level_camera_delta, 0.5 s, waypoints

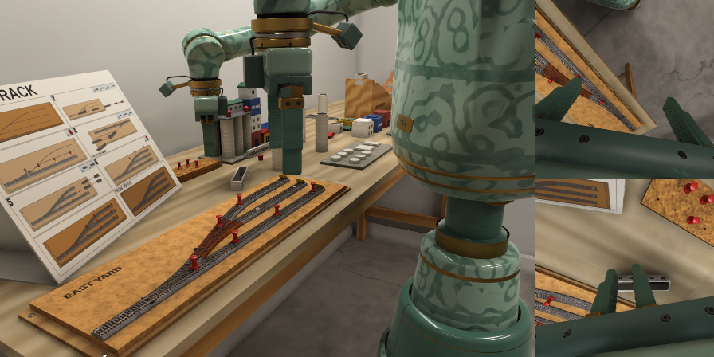R -136 242 948, -1 100 0, -12 0 99, 21. L 16 137 523, -1 100 -1, 12 -1 -99, 110. Base. Camera 318, -1 31 95, 100 3 0

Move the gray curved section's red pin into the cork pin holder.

R550502393500420500500 L500500500 B500500500
